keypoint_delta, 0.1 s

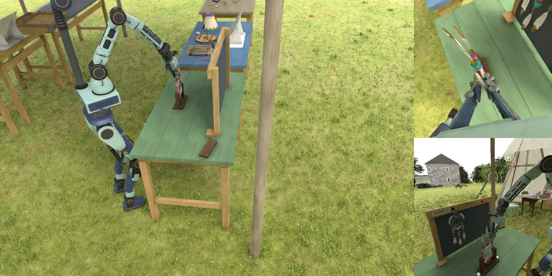R -281 1098 2142, 14 91 40, 95 0 -32, 11. Base. Camera 1360, -3 62 78, 100 5 0

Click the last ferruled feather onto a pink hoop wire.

R500501501510501497490501503 B500500500
